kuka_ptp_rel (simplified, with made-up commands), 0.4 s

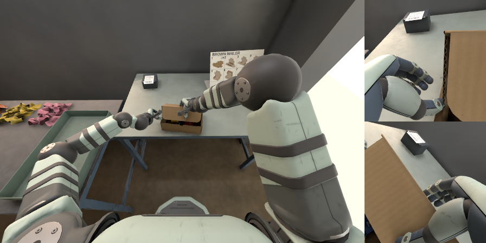R joints 132 -14 10 96 -8 12 7, 592 -5 935, 11 21 -97, 95 25 16, 72, tips 14 -4 104, 18 81 105, 3 81 105, -10 81 102. L joints 65 45 106 102 40 47 -19, 601 139 875, 34 -52 -78, -84 -54 0, 27, tips 15 -20 105, 18 -59 105, 4 -59 106, -11 -59 103. Torso joints 707. Base. Head 0 52. Camera 125 2 1434, 62 0 -79, 0 -100 0

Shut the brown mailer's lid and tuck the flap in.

R: PTP_REL {A1 -5.03, A2 2.84, A3 5.69, A4 3.79, A5 7.88, A6 15.54, A7 -6.45}
R: GRIP(59.3)
R: SET_thumb({thumb_x -1.1, thumb_y 0.1, thumb_z -0.4})
L: PTP_REL {A1 0.12, A2 0.01, A3 0.15, A4 -0.03, A5 0.39, A6 -0.11, A7 0.21}
L: GRIP(26.9)
L: SET_thumb({thumb_x -1.2, thumb_y -0.2, thumb_z 0.0})
SET_torso({t1 -1.5})
